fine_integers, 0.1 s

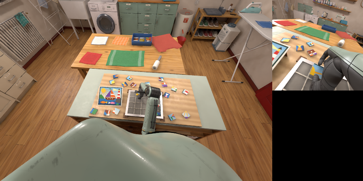R 434 385 47, -22 26 -94, 76 65 0, 24, tips 23 26 129, 23 85 131, 8 54 76, -13 51 67. Base. Head 46 55. Camera 80 52 796, 39 41 -82, 72 -69 0
43448,38472,4656,-11795,-25584,-2027,2397,2261,2625,12934,2295,8500,13065,789,5363,7583,-1343,5134,6689,0,0,0,8040,9679

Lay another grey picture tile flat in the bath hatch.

43492,38433,3715,-11786,-25606,-2131,898,2331,3725,12596,2450,7423,12661,786,5381,7634,-1341,5138,6681,-25,0,-2,8023,9678
